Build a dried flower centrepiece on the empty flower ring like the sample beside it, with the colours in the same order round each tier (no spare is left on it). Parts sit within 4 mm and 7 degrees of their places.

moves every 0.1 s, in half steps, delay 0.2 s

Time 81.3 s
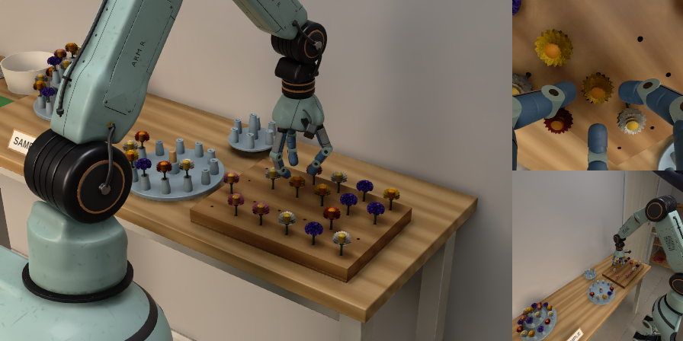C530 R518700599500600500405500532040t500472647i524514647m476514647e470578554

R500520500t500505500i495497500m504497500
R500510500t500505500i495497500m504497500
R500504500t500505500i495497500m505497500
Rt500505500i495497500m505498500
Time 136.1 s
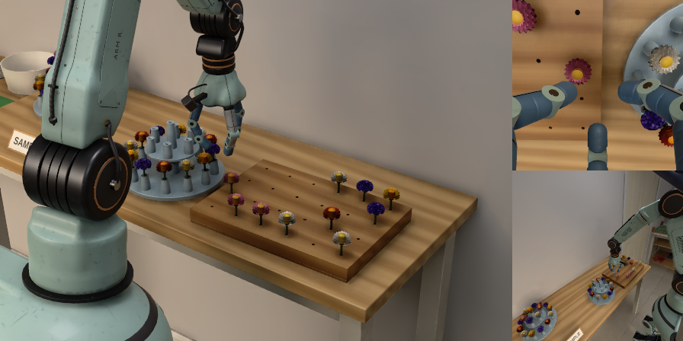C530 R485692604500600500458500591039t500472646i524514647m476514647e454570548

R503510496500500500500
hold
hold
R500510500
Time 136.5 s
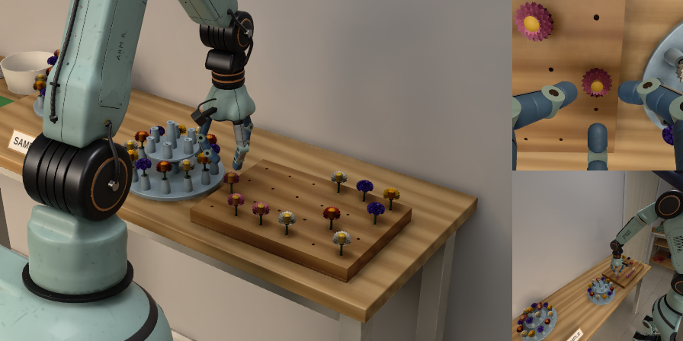C530 R486696603500600500458500591039t500472646i524514647m476514647e456571549

R500522500
R501530502
R500534500
R500532500
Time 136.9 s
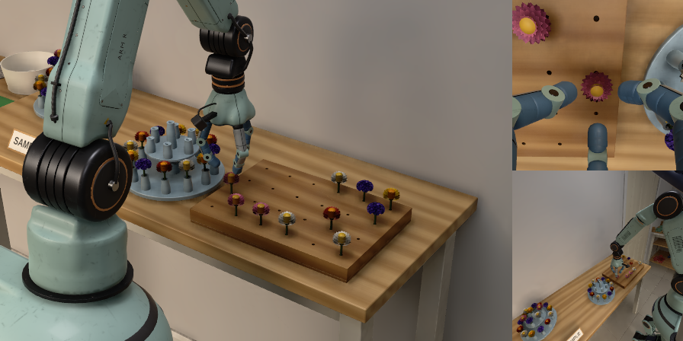C530 R486699603500600500458500591039t500472646i524514647m476514647e456572551

R500526500t500504500i495497500m505497500
R500518500
R500510500t500504501i495497500m505497500
R500504500t500504501i495497500m505497500
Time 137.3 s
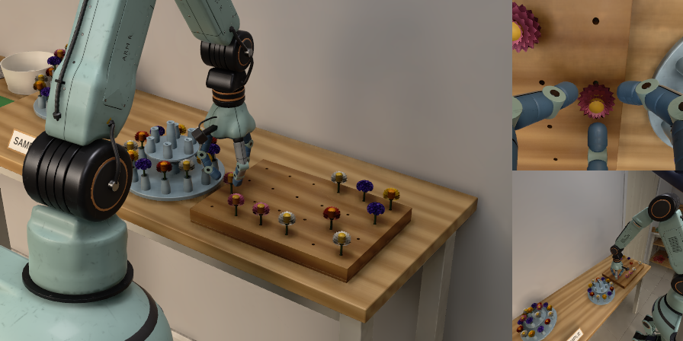C530 R486705603500600500458500591035t500474646i522513647m478513647e459574555

Rt500502500i499500500m505497500
Rt500503498i496498498m504498498
Rt500505497i493496496m506497496
R500498500m505497497
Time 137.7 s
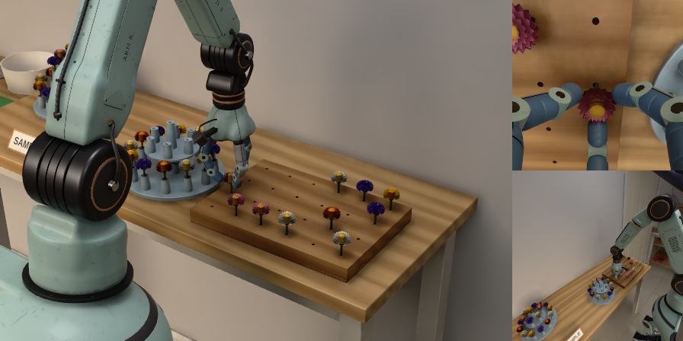C530 R486706603500600500458500591029t500476647i520511648m482511648e459575556

R500486500i494496497
R500470500
R498452501
R496438505
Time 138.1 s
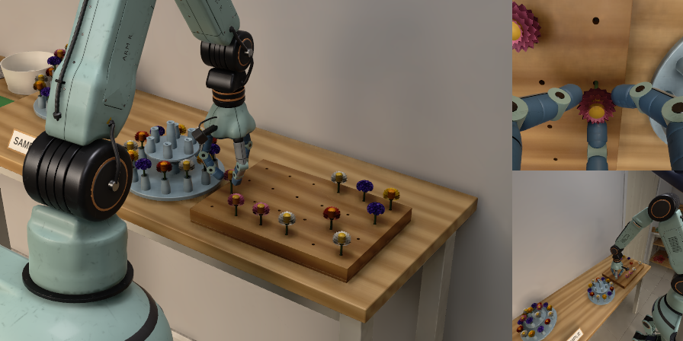C530 R486704603500600500458500591028t500477646i519511646m482510646e459574555

R484424516
R469418527
R456424541500502500500
R446438551
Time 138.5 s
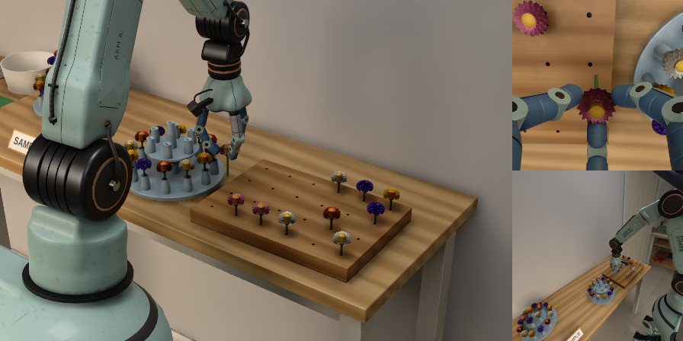C530 R484689605500600500458500591028t500477646i519511646m482510646e454570548

R437452559
R432460563
R431466564
R431470564500502500500
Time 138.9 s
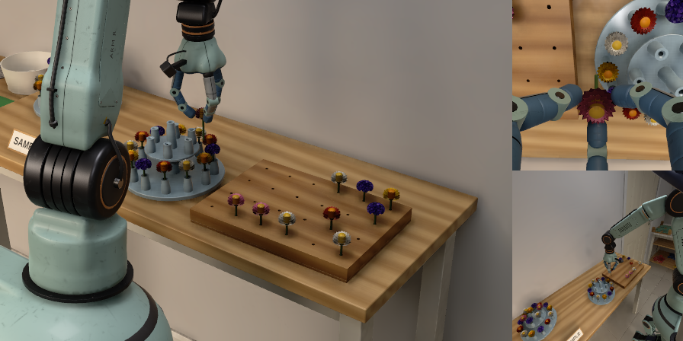C530 R471676616501600500459500591028t500477646i519511646m482510646e449568545

R430476567
R431484564
R437506559
R449526547i495495498m506498498
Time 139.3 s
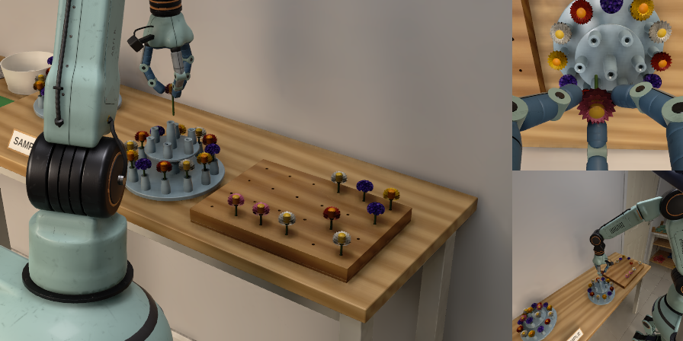C530 R455670630501600499459501591028t500477646i519511646m482510646e446570551

R470536528
R490534510
R498522501
R502508499501502502500
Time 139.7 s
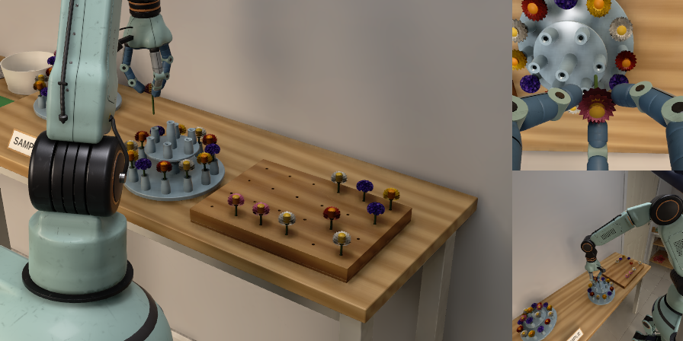C530 R446676638501600499459501591028t500477646i519510647m482510646e444574560

hold
hold
R497504499508500498500
R496510497514500497500
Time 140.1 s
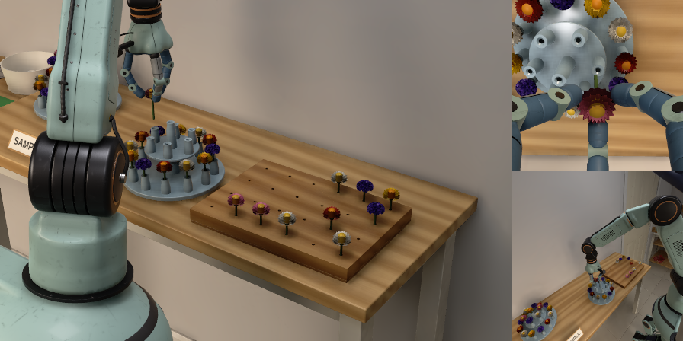C530 R446677638500600500460501592028t500477646i520510647m482511646e444575561

R495514496512498498500
R498518497508498498500
R500522500
R500524500
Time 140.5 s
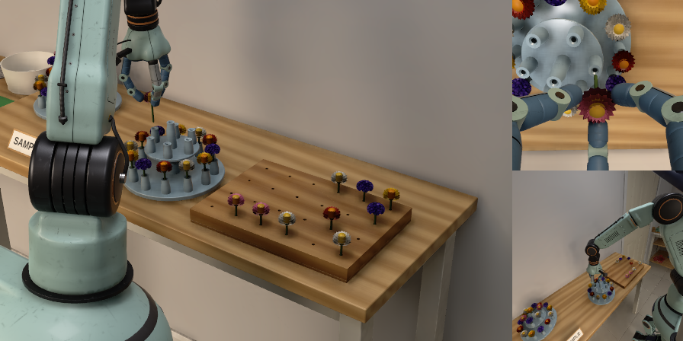C530 R445680638502600507459494591028t500477646i520510647m482511646e444573558

R500528500
R500528500
R500528500
R500526500t500503499i495497498m503498499
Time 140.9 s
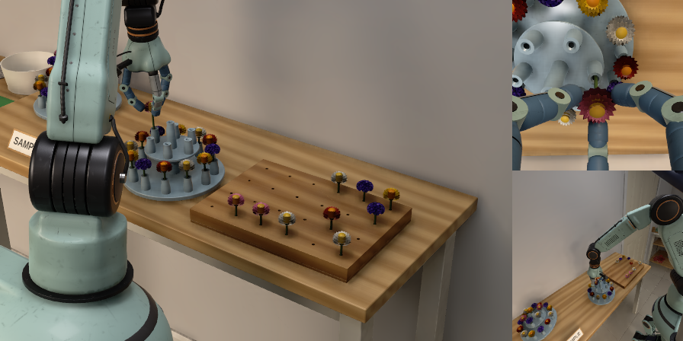C530 R446685638502600508459494591028t500477646i520510647m482511646e444574560

R500516500t500501500i498499500m501499500
R500508500t500499500i501501500m499501500
Rt500497500i503501500m498502500
Rt500497500m498502500
